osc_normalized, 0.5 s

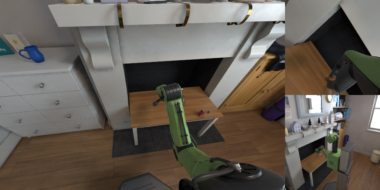R 526 -253 307, 12 -31 -94, 99 7 10, 2, tips 14 34 124, 16 57 126, 6 44 68, -10 42 60. Base. Head -14 45. Camera 129 -20 777, 69 -17 -70, -25 -97 0

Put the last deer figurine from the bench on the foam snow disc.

[0.000, 0.000, 0.286, 0.000, 0.000, 0.000, 1.00, 0.000, 0.000, 0.000, 0.000, 0.000, 0.000, 0.000, 0.000, 0.000, 0.000, 0.000, 0.000, 0.000, 0.000, 0.000, 0.000, 0.000]
